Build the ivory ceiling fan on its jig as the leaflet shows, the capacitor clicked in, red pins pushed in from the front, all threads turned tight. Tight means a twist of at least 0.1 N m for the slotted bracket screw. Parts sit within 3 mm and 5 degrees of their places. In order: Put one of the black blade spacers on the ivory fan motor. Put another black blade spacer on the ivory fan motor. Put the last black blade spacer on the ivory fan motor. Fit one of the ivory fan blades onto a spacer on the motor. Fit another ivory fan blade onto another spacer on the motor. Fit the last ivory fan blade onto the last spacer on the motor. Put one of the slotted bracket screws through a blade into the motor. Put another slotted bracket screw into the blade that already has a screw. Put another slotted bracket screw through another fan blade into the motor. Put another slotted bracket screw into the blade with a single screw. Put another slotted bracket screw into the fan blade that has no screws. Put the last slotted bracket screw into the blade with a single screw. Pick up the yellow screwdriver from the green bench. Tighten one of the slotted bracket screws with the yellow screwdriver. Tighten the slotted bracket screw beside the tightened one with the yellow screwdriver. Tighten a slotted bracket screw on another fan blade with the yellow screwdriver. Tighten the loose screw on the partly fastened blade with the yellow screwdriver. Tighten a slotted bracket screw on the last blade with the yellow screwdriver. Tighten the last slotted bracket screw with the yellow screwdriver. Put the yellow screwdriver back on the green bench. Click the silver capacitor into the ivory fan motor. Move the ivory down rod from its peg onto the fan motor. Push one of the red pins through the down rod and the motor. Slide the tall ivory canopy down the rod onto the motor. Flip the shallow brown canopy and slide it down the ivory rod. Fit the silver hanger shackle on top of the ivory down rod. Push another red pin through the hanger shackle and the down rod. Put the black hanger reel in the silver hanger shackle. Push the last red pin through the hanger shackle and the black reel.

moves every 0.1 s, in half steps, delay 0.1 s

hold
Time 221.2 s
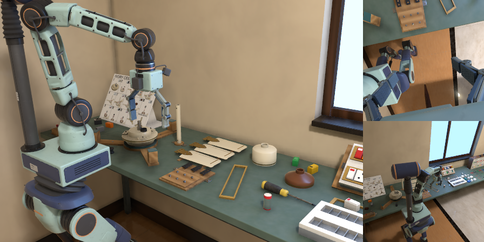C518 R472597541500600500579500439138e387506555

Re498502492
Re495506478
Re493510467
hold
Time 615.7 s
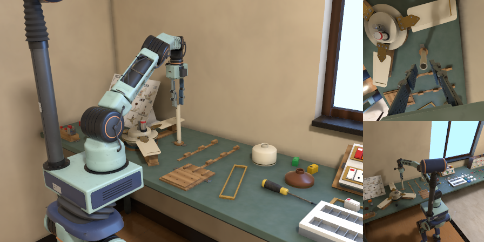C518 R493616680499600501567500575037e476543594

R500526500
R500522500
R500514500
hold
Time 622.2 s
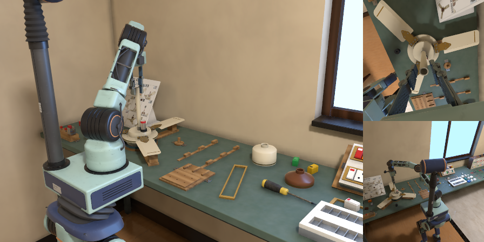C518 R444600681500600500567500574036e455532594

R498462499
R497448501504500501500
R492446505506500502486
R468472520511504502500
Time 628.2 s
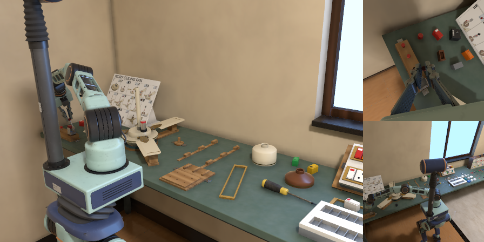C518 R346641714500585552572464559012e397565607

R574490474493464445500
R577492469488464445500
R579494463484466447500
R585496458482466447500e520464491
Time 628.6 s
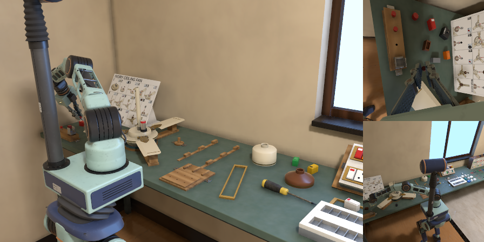C518 R362639708521584550533446577012e399556605

R587500454479466448500
R588502450475466450500
R589502444473466449500
R591504440472468451500
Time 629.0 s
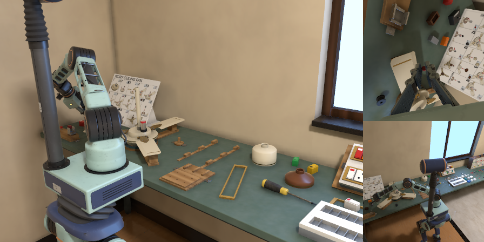C518 R382639698540580545490455589012e404547602

R588506438471468450500
R586506437471468450500
R586508434470468451500
R585508431470470451500
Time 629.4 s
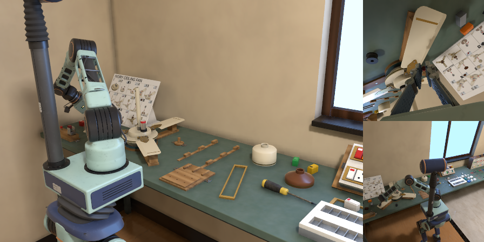C518 R401640684557570542455485588012e406540598

R584510433471470450500
R576510435471470450500
R570508440472470451500
R556506451473472454500
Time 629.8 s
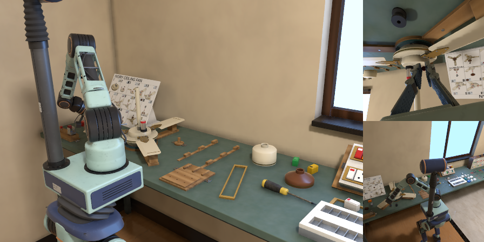C518 R419642670571555544436524573012e405536594

R543506466479478460500
R532504492486488474500
R524502511493496488500
R514500512
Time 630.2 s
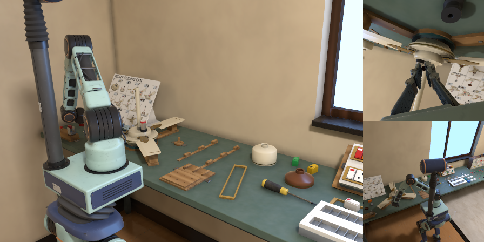C518 R428643665577543547436550559012e404538595

hold
R500500500
hold
hold
R502500504500498500500
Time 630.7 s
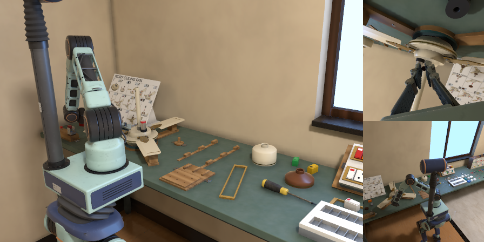C518 R429643666577543547436550559012e404538595

R505500508
R508500510
R508502510
R507502507
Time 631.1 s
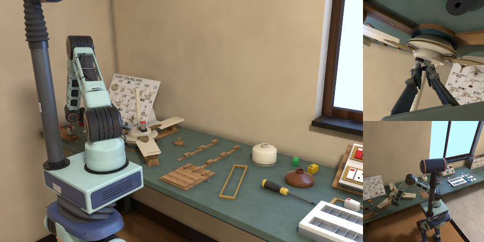C518 R431643668577543548436550558012e405539596

R507500507
R507498507
R508500510
R508500510
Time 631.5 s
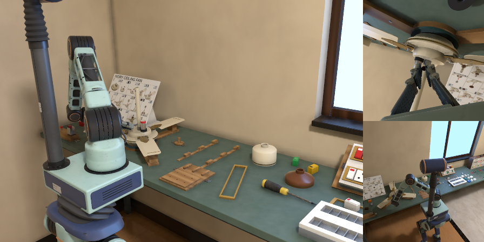C518 R432643670577543548436550558012e405539596

R507500507
R506500506
R506500509
R506500509
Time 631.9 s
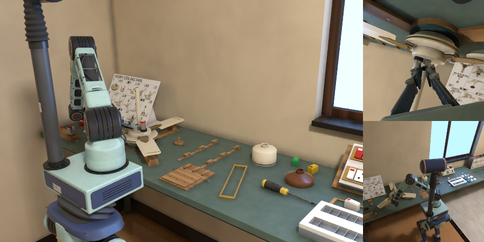C518 R434643671577543548436550558012e406539597

R506500509
R507500507
R507500507
R507500507
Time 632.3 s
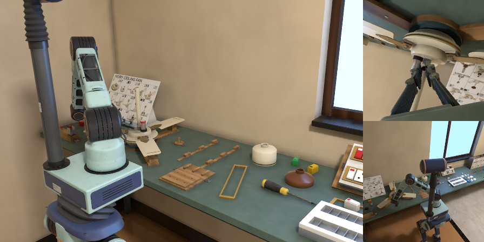C518 R435643673577543548436550558012e407540598

R506500509
R505500508
R506500506
R506500506
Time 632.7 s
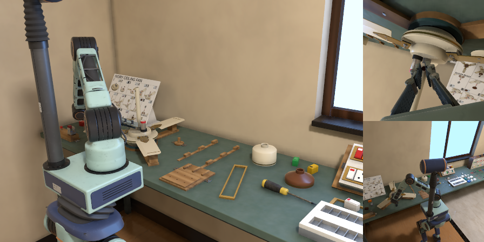C518 R437643674577543548436550558012e408540598

R506500509
R506500506
R500500500
hold
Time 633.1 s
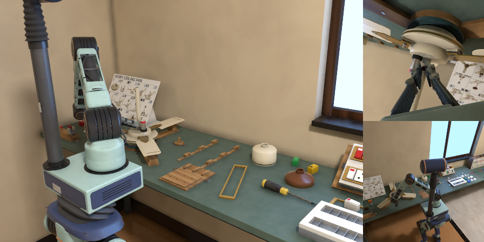C518 R437643675577543548436550558012e408540598

hold
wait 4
R498500499500500500510
R498500499500500500508
hold
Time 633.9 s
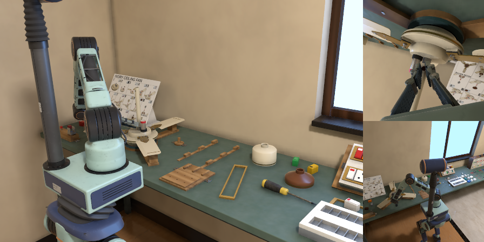C518 R437643675577543548436550558012e408540598

hold
R498500499
R489496488
R478492471501502503500
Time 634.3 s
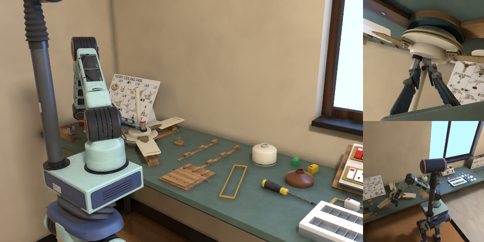C518 R436643674577543548436550558020e407539598

R476486453507510514500
R486484438514522526540
R515480433520532535540
R547480435526540541540
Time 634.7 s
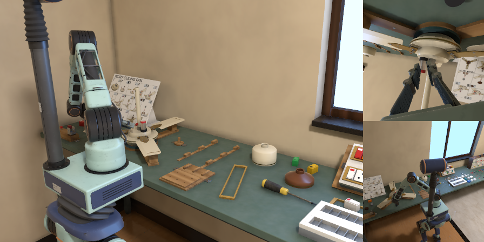C518 R434639661575551542438532571026e410531591

R572480442528546542540
R584482448529548540540
R594484451528548537540
R599486455528548535540
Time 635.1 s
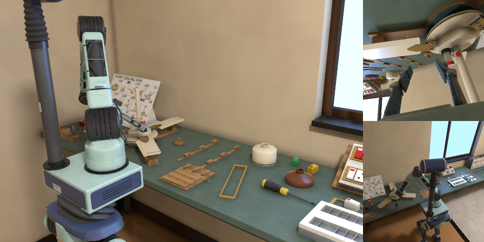C518 R452635650569566530462497592081e423518580

R603488460530550531540
R606488462531552530533
R608490463530554527500
R608492463531554525500
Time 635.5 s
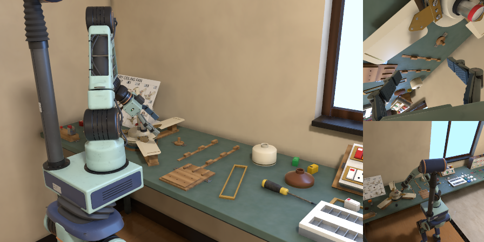C518 R475633641562575521504470595128e434512570

R606494466531554522500
R608494466531556522500
R606496469530554520500
R604496472530554517500
